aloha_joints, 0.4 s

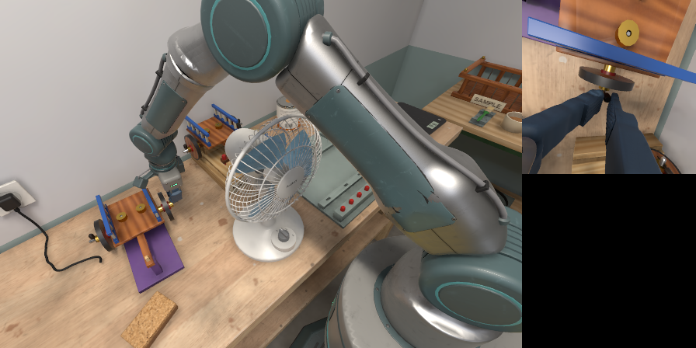R joints -11 45 91 -7 31 123, 677 111 92, 22 -2 -98, 94 -28 22, 11. Torso joints 273. Base. Camera 131 303 658, 49 -52 -70, -75 -66 -4
[-0.195, 0.787, 1.595, -0.128, 0.549, 2.150, 0.12, 0.273, 0.000, 0.000, 0.000]

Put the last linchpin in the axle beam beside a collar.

[-0.195, 0.799, 1.599, -0.132, 0.533, 2.155, 0.09, 0.273, 0.000, 0.000, 0.000]
